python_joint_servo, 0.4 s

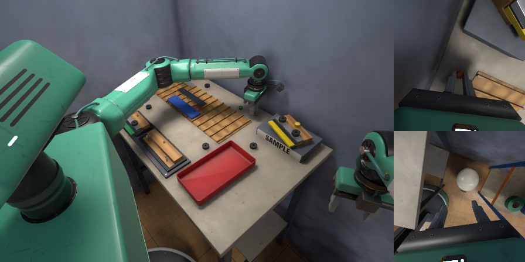R joints 108 34 -104 96 -76 85 15, 604 -151 120, 0 -1 -100, 70 -71 0, 61. L joints 83 47 -84 76 85 -90 -32, 694 373 14, 0 0 -100, -87 -50 0, 17. Torso joints 550. Base. Camera 216 -269 652, 23 69 -68, 92 -39 -9
right.servo_j([1.890, 0.597, -1.818, 1.681, -1.322, 1.486, 0.267])
right.gripper.move(0.061)
left.servo_j([1.456, 0.824, -1.463, 1.322, 1.488, -1.572, -0.554])
left.gripper.move(0.017)
torso.move(0.550)
base.move(0.000, 0.000, 0.000)

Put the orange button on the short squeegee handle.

right.servo_j([1.890, 0.597, -1.818, 1.683, -1.322, 1.486, 0.267])
left.servo_j([1.525, 0.831, -1.454, 1.334, 1.519, -1.642, -0.548])
left.gripper.move(0.009)
